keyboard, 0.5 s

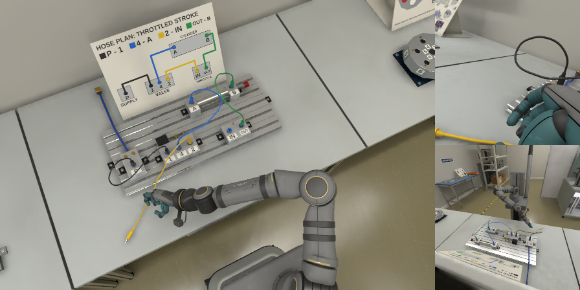R -159 1143 244, -47 81 -35, -71 -12 69, 13, tips 14 21 91, 14 58 91, 5 37 62. Camera 2048, 4 92 38, 100 -4 0

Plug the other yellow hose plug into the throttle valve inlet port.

> a47 f27 s42 i8 q11 l12
